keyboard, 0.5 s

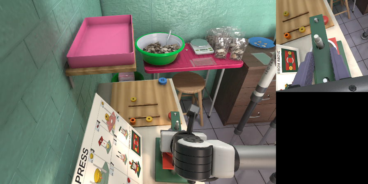R 99 476 346, 5 67 74, 100 1 -8, 29. Base. Camera 678, -3 65 76, 100 5 0

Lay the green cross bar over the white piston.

> d2 s2 x10
